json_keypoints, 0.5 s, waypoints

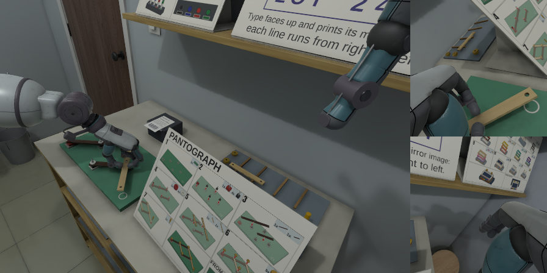R 590 -99 522, 0 -1 -100, 87 -50 0, 119, tips 21 -14 152, 30 130 154, 6 130 155. L 451 479 53, -3 -4 -100, -91 41 1, 6, tips 24 -38 134, 27 -72 136, 9 -56 79. Base. Camera 334 -136 609, 48 66 -58, 83 -56 6
{"right": {"points": [590.3, -97.8, 642.0, 529.8, -63.9, 521.9, 650.2, -133.4, 522.1], "thumb": [21.3, -13.6, 151.9], "index": [29.9, 129.6, 153.6], "middle": [5.8, 130.3, 154.5]}, "left": {"points": [454.4, 483.8, 172.9, 439.5, 484.2, 53.2, 463.0, 473.7, 53.0], "thumb": [23.9, -38.1, 133.6], "index": [26.8, -72.3, 136.4], "middle": [9.0, -56.1, 78.6]}, "base": [0.0, 0.0, 0.000]}

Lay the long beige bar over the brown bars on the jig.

{"right": {"points": [590.7, -97.9, 641.6, 530.1, -64.0, 521.6, 650.5, -133.6, 521.7], "thumb": [21.2, -13.5, 151.9]}, "left": {"points": [470.3, 476.2, 169.4, 444.0, 482.5, 52.1, 462.0, 474.4, 49.3], "thumb": [25.0, -44.6, 131.2], "index": [27.9, -66.2, 133.5], "middle": [9.0, -56.1, 78.5]}, "base": [0.1, -0.1, 0.000]}
